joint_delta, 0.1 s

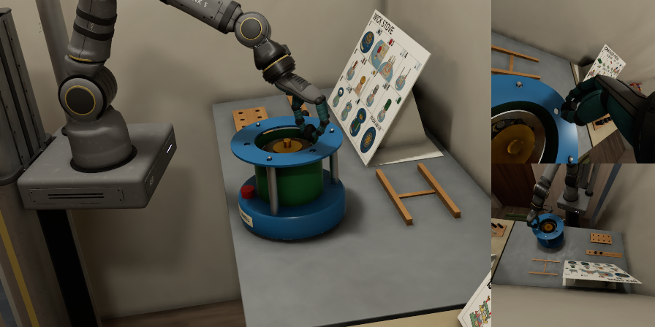R joints -2 13 -12 106 -23 28 39, 534 -96 225, 1 0 -100, 86 -51 0, 17, tips 12 24 104, 20 53 105, 5 54 105. Torso joints 566. Base. Camera 616 -1187 734, -17 87 -46, 98 14 -10

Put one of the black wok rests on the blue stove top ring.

R496509499497496495508485t500512496i499496499m500492497 B500500500
